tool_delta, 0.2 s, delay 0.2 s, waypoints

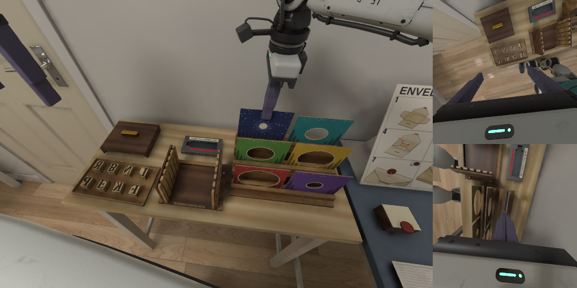R 134 313 376, 0 100 1, 13 -1 99, 1. L -353 183 285, 0 100 0, 96 0 -29, 128. Base. Camera 520, 0 76 65, 100 0 0

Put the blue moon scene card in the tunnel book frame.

R526485430501500500499 L500500499 B500500500
